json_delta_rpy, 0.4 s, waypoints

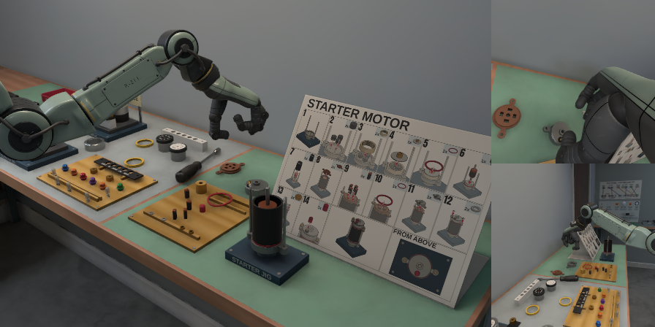R 624 403 130, 4 1 -100, 92 39 5, 28, tips 22 24 129, 22 89 130, 8 53 90, -13 49 80. Base. Camera 764 -689 580, -10 90 -42, 99 11 -1

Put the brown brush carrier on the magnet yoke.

{"arm": {"position": {"x": -36.1, "y": 91.0, "z": -86.6}, "rotation": {"roll": -0.3, "pitch": 1.3, "yaw": -22.1}, "grip": 0.25, "thumb": {"thumb_x": 0.2, "thumb_y": 0.4, "thumb_z": -0.3}, "index": {"index_x": -0.3, "index_y": 0.0, "index_z": -0.1}, "middle": {"middle_x": 0.0, "middle_y": 0.0, "middle_z": -0.1}, "ring": {"ring_x": 0.0, "ring_y": 0.2, "ring_z": -0.6}}, "base": {"forward": 0.1, "left": 0.0, "turn_left": 0.0}}
